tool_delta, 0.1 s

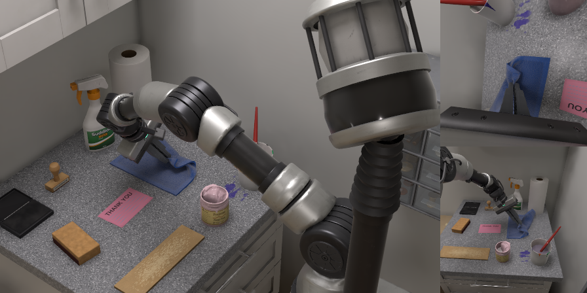R -157 1194 1496, 33 83 45, -50 56 -66, 4. Camera 2149, -1 61 79, 100 1 0

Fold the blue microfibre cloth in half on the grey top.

R537540480512500500497
